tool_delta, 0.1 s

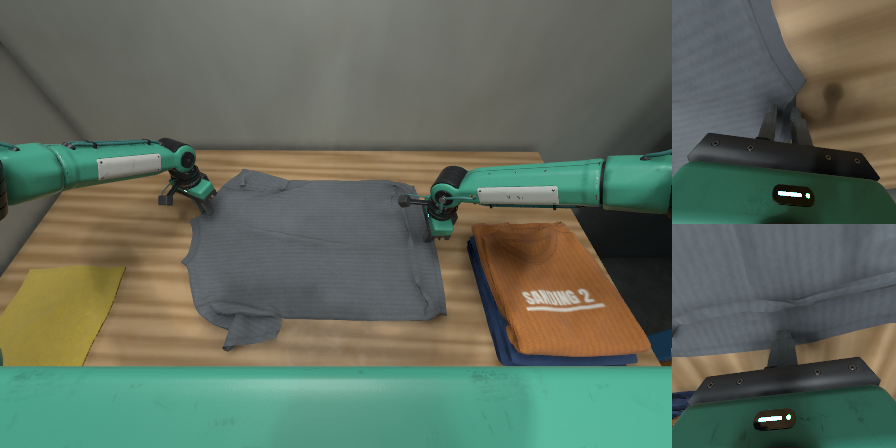R 255 691 443, 0 100 0, -2 0 100, 0. L -388 692 545, 0 100 -1, -90 1 43, 20. Base. Head 0 54. Camera 1510, 0 82 58, 100 0 0

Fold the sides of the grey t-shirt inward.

R500499489500500500501 L501499489500500501501 B500500500
